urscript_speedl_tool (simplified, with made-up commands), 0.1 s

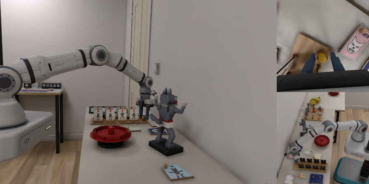R 50 317 1191, 0 100 0, 73 0 -69, 41. Camera 351, 1 13 99, 100 -5 0

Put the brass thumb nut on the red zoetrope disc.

speedl(in_tool([0.000, 0.000, 0.000, 0.00, 0.00, 0.00]), a=5)
rq_move(225)
